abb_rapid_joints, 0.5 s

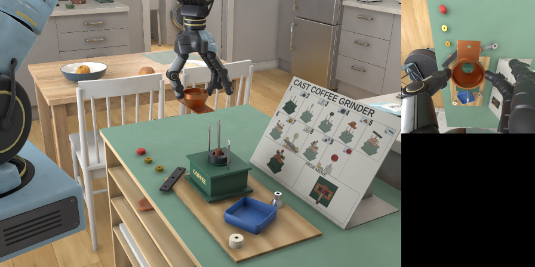R joints -27 37 -4 92 2 51 35, 715 291 1041, -1 -1 -100, 97 -23 -1, 69, tips 0 -48 176, 30 95 176, 0 45 178, -30 96 176. Torso joints 565. Camera -69 -703 1445, 58 72 -39, 78 -63 0
MoveAbsJ [-26.6,37.2,-3.5,92.2,2.5,51.4,35.3], vmax, fine, tool0;
g_MoveTo 69.0;
Set_thumb [0.0,-47.6,175.6];
Set_index [30.3,94.6,176.1];
Set_middle [0.0,44.7,177.9];
Set_ring [-30.3,95.7,176.3];
Set_torso [564.7];

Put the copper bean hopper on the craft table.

MoveAbsJ [-32.1,47.3,-3.0,82.4,2.8,50.5,41.4], vmax, fine, tool0;
g_MoveTo 54.3;
Set_thumb [0.0,-21.2,169.9];
Set_index [30.3,94.2,176.3];
Set_middle [0.0,5.7,166.9];
Set_ring [-30.3,95.5,176.4];
